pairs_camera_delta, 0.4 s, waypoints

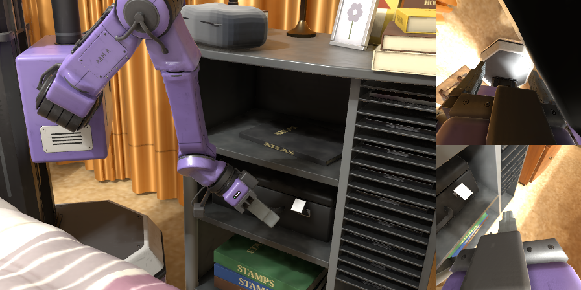R 115 160 948, 76 62 18, 11 15 -98, 0. L -129 -167 1177, 0 93 37, 17 36 -91, 94. Camera 964, 1 -93 -37

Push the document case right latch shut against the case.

R: position x=+10 y=+26 z=+36 rotation rx=+16.2 ry=-5.9 rz=-27.4 grip=+1 | L: rotation rx=+0.1 ry=+0.0 rz=+0.1
